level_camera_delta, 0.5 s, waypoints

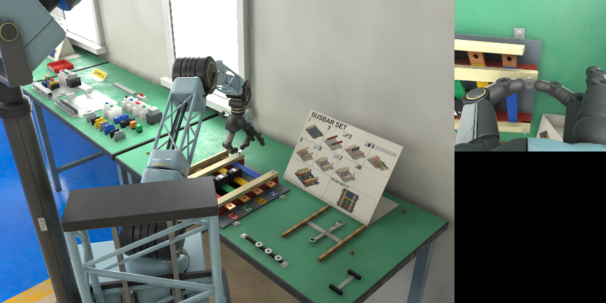R 13 984 1741, -1 100 0, 74 1 67, 16, tips 0 -22 158, 30 111 168, 0 18 160, -30 111 167. Base. Camera 1066, -2 49 87, 100 4 0

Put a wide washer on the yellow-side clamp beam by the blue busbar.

R499506500500501500485t500501500i500500500m500497499r500501500 B500500500
